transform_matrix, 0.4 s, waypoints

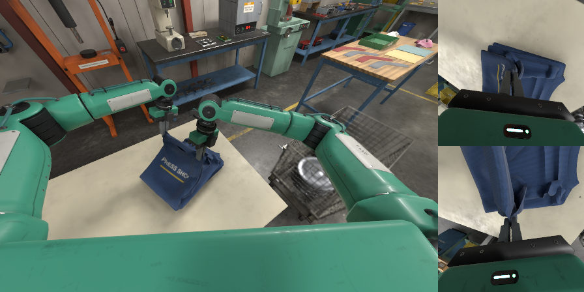R 464 56 1009, -26 24 -94, 68 -64 -35, 4. L 613 227 1002, -26 23 -94, 68 -64 -35, 5. Base. Head -3 52. Camera 132 -3 1493, 62 -3 -79, -5 -100 0
right matrix: 0.687 0.680 -0.256 0.464 0.726 -0.643 0.242 0.056 0.000 -0.352 -0.936 1.009; gripper: 0.004
left matrix: 0.682 0.683 -0.262 0.613 0.731 -0.641 0.233 0.227 -0.009 -0.351 -0.936 1.002; gripper: 0.005
base: 0.000 0.000 0.000
head: -0.051 0.900

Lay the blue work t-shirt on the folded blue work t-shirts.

right matrix: 0.685 0.642 -0.345 0.512 0.729 -0.603 0.325 0.003 0.001 -0.474 -0.880 0.931
left matrix: 0.684 0.640 -0.351 0.660 0.730 -0.603 0.323 0.175 -0.005 -0.477 -0.879 0.923
head: -0.052 0.899
